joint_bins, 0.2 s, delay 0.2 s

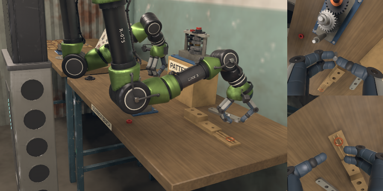R joints 2 4 107 -13 -72 -161, 542 -260 82, 0 0 -100, -93 36 0, 34, tips 0 -26 129, 12 25 130, -12 25 130. L joints -22 -3 129 -26 -98 -142, 430 124 160, -5 -4 -100, 90 44 -6, 1, tips 0 10 129, 12 -10 131, -12 -6 130. Torso joints 704. Base. Camera -230 -1048 529, 43 84 -32, 90 -44 3

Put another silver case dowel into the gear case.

128 126 125 129 134 126 69 128 128 128 128 128 128 128 128 128 160 115 138 146 138 104 0 128 128 128 128 128 128 128 128 128 128 128 128 128
